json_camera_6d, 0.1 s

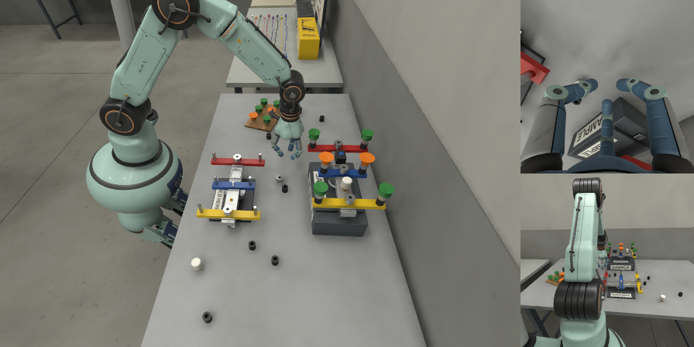R 100 -75 942, 4 68 73, 99 -13 7, 33, tips 0 -25 147, 21 12 147, -21 12 147. Base. Camera 723, -3 -69 -73
{"arm": {"position": [0.100, -0.075, 0.942], "rotation": [-0.142, -0.722, 0.677, 0.989, -0.131, 0.068], "gripper": 0.033, "thumb": [0.000, -0.025, 0.147], "index": [0.021, 0.012, 0.147], "middle": [-0.021, 0.012, 0.147]}, "base": [0.000, 0.000, 0.000]}

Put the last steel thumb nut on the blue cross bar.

{"arm": {"position": [0.097, -0.063, 0.934], "rotation": [-0.213, -0.706, 0.675, 0.976, -0.182, 0.118], "gripper": 0.034, "thumb": [0.000, -0.025, 0.147], "index": [0.022, 0.013, 0.147], "middle": [-0.022, 0.013, 0.147]}, "base": [0.000, 0.000, 0.000]}
